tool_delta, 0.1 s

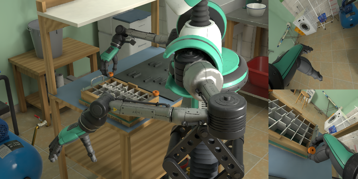R -150 936 1963, 0 100 0, -75 0 -66, 25, tips 15 27 125, 24 66 126, 6 66 125, -10 40 66, -21 39 60. L -201 764 1031, 0 100 0, 98 0 -22, 96, tips 15 12 123, 21 -106 124, 4 -106 125, -13 -107 122, -28 -104 102. Base. Camera 1833, -1 47 88, 100 3 0

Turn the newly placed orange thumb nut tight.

R500501498500500494485t500508497i499498499m500499499r500500498l500501498 L500500500 B500500500
